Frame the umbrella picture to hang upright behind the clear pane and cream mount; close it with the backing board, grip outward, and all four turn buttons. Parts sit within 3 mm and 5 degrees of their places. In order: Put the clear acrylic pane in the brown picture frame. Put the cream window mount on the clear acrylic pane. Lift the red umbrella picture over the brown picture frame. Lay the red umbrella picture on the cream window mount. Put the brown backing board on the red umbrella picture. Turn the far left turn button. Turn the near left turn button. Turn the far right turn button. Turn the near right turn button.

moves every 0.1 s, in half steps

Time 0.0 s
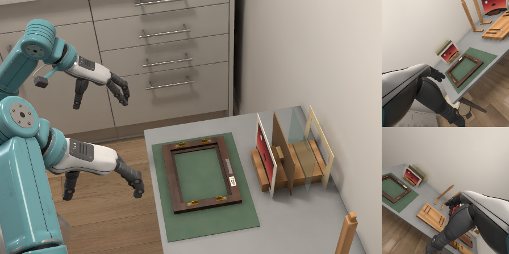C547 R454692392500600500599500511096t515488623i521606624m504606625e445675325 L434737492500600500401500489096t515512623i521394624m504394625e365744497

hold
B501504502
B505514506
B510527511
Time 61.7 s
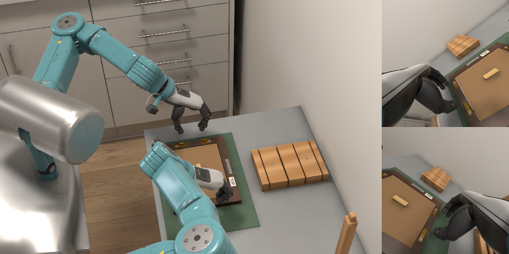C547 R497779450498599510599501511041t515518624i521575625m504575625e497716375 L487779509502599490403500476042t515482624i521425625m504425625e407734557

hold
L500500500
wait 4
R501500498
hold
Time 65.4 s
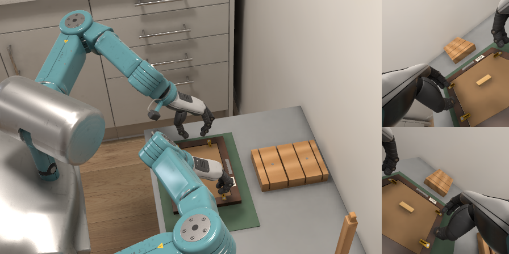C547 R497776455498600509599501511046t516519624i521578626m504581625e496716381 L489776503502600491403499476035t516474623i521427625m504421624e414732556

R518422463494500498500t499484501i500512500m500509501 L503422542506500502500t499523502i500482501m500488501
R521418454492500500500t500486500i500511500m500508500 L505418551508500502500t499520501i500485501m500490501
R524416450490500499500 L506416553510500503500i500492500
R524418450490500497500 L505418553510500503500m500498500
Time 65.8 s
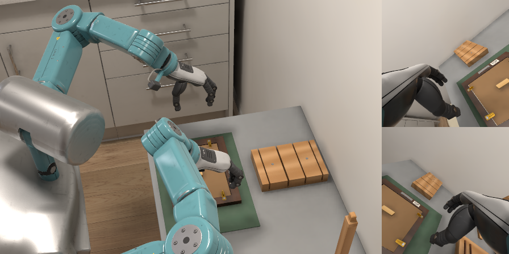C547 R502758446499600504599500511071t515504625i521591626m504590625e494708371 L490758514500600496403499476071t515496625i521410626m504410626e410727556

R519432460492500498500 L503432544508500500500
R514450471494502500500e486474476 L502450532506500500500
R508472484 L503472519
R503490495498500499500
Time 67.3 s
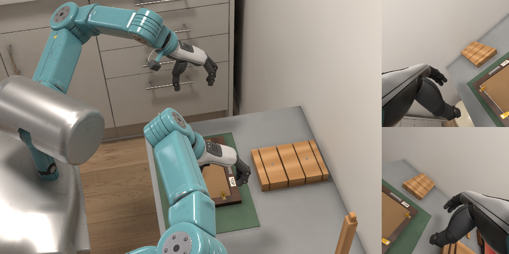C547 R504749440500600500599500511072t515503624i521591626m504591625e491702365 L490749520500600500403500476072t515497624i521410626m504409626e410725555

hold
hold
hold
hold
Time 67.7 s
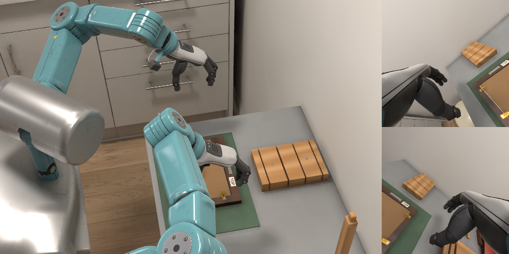C547 R504749440500600500599500511072t515503624i521591626m504591625e491702365 L490749520500600500403500476072t515497624i521410626m504409626e410725555

done
